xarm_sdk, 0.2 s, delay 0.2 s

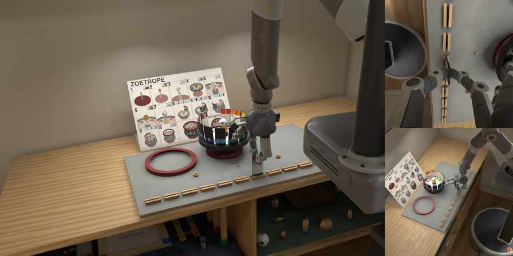R 424 185 854, 11 2 -99, 99 12 12, 0, tips 0 -12 175, 30 119 162, 0 9 177, -30 118 162. Base. Camera -548 529 1414, 91 -13 -40, -17 -98 -7
arm.set_servo_cartesian([424.2, 184.6, 853.6, 173.4, -0.2, 97.1])
arm.set_gripper_position(0)
arm.move_thumb(0.0, -12.2, 174.8)
arm.move_index(30.3, 118.7, 162.1)
arm.move_middle(0.0, 8.5, 177.2)
arm.move_ring(-30.3, 118.3, 162.4)
base.move(0.0, 0.0, 0.0)

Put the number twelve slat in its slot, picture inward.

arm.set_servo_cartesian([423.6, 184.8, 896.7, 173.4, -0.2, 97.1])
arm.set_gripper_position(1)
arm.move_thumb(0.0, 7.7, 164.5)
arm.move_index(30.3, 105.7, 170.8)
arm.move_middle(0.0, -21.9, 158.8)
arm.move_ring(-30.3, 105.5, 170.9)
